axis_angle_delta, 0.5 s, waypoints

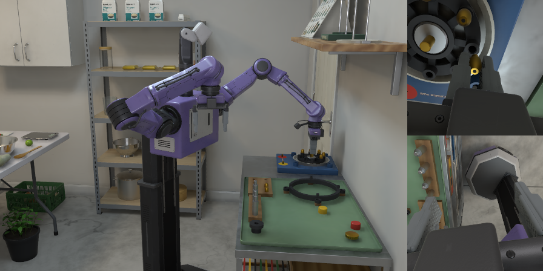R 346 -295 359, 0 0 -100, -81 -59 0, 94. L 513 445 106, 0 -1 -100, 40 -92 1, 15. Base. Camera 1060 -1536 705, -50 83 -25, 86 51 0

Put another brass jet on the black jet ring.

right position: 0.0 0.0 0.0
left position: 0.2 0.5 -0.1; rotation: 0.57 -0.61 0.55 0.8; gripper: 0.0
base: 0.0 0.0 0.0
